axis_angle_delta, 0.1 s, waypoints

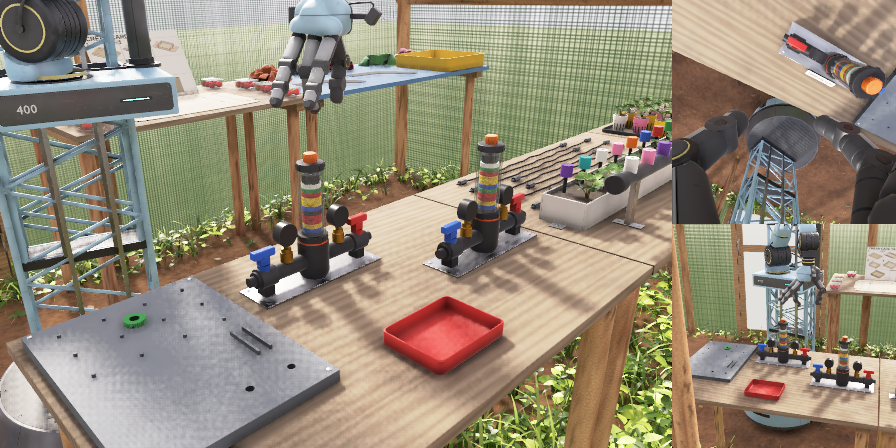R 489 433 281, -1 0 -100, 64 -77 0, 69, tips 0 -50 176, 30 125 157, 0 42 178, -30 125 157. Camera 1447 -19 459, -83 41 -37, 45 89 -2

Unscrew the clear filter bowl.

position: 2.2 -2.2 -1.0; rotation: -0.02 -0.01 -1.00 20.5; gripper: 3.6; thumb: 0.0 1.6 -0.2; index: 0.0 -0.6 0.5; middle: 0.0 -2.7 -0.6; ring: 0.0 -0.6 0.5
